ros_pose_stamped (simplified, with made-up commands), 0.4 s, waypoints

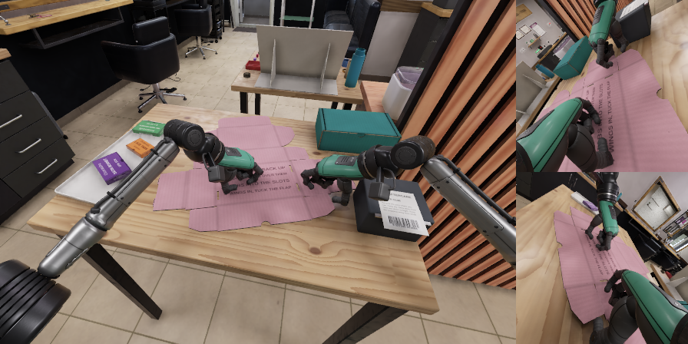R 505 -211 7, 6 6 -100, 66 75 8, 31, tips 15 15 108, 16 77 108, 6 44 74, -10 40 66, -21 39 60. L 557 -18 -5, 1 -1 -100, -41 91 -1, 15, tips 16 -26 103, 18 -67 104, 6 -44 68, -10 -40 60, -21 -40 54. Base. Head -6 34. Camera 162 -10 433, 71 -9 -69, -10 -99 2
right_pose: {position: {x: 0.5048, y: -0.2107, z: 0.0071}, orientation: {x: 0.352, y: 0.935, z: 0.038, w: 0.017}}
right_gripper: {position: 0.0307}
right_thumb: {thumb_x: 0.0146, thumb_y: 0.0149, thumb_z: 0.1079}
right_index: {index_x: 0.0163, index_y: 0.0774, index_z: 0.1077}
right_middle: {middle_x: 0.0062, middle_y: 0.0437, middle_z: 0.0744}
right_ring: {ring_x: -0.0100, ring_y: 0.0400, ring_z: 0.0664}
right_little: {little_x: -0.0214, little_y: 0.0393, little_z: 0.0595}
left_pose: {position: {x: 0.5566, y: -0.0175, z: -0.0047}, orientation: {x: -0.211, y: 0.977, z: -0.006, w: 0.006}}
left_gripper: {position: 0.0145}
left_thumb: {thumb_x: 0.0155, thumb_y: -0.0258, thumb_z: 0.1030}
left_index: {index_x: 0.0177, index_y: -0.0669, index_z: 0.1044}
left_middle: {middle_x: 0.0064, middle_y: -0.0437, middle_z: 0.0682}
left_ring: {ring_x: -0.0097, ring_y: -0.0398, ring_z: 0.0601}
left_little: {little_x: -0.0207, little_y: -0.0396, little_z: 0.0543}
base: {forward: 0.0000, left: 0.0000, turn_left: 0.000}
head: {pan: -0.106, tilt: 0.593}

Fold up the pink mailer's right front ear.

right_pose: {position: {x: 0.5049, y: -0.1821, z: 0.0450}, orientation: {x: 0.354, y: 0.934, z: 0.040, w: 0.016}}
right_gripper: {position: 0.0279}
right_thumb: {thumb_x: 0.0186, thumb_y: 0.0170, thumb_z: 0.1067}
right_index: {index_x: 0.0158, index_y: 0.0769, index_z: 0.1082}
right_middle: {middle_x: 0.0065, middle_y: 0.0437, middle_z: 0.0746}
right_ring: {ring_x: -0.0100, ring_y: 0.0400, ring_z: 0.0660}
right_little: {little_x: -0.0211, little_y: 0.0393, little_z: 0.0595}
left_pose: {position: {x: 0.5555, y: -0.0176, z: -0.0194}, orientation: {x: -0.210, y: 0.978, z: -0.004, w: 0.001}}
left_gripper: {position: 0.0193}
left_thumb: {thumb_x: 0.0164, thumb_y: -0.0228, thumb_z: 0.1060}
left_index: {index_x: 0.0167, index_y: -0.0709, index_z: 0.1074}
left_middle: {middle_x: 0.0064, middle_y: -0.0437, middle_z: 0.0698}
left_ring: {ring_x: -0.0096, ring_y: -0.0410, ring_z: 0.0614}
left_little: {little_x: -0.0211, little_y: -0.0394, little_z: 0.0558}
base: {forward: -0.0001, left: 0.0001, turn_left: 0.000}
